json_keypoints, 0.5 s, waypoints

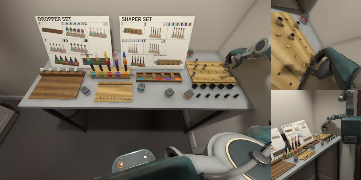R 454 -725 65, -9 -30 -95, 99 -11 -6, 28, tips 15 25 125, 24 68 126, 6 68 125, -10 40 66, -22 39 60. Base. Camera 120 -24 535, 54 -13 -83, -25 -97 0
{"arm": {"points": [464.9, -688.1, 179.3, 430.5, -722.0, 66.8, 478.3, -727.1, 64.1], "thumb": [14.9, 25.1, 124.6], "index": [23.9, 68.4, 125.5], "middle": [5.9, 68.3, 125.3], "ring": [-9.9, 40.1, 65.9], "little": [-21.5, 39.3, 59.9]}, "base": [0.0, 0.0, 0.000]}

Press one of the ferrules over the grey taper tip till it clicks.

{"arm": {"points": [465.4, -688.0, 150.7, 438.5, -722.7, 37.8, 471.2, -726.2, 35.9], "thumb": [16.0, 35.8, 122.2], "index": [22.9, 61.1, 124.0], "middle": [5.9, 61.7, 123.8], "ring": [-9.9, 40.1, 63.9], "little": [-21.4, 39.3, 58.4]}, "base": [0.1, 0.1, 0.000]}
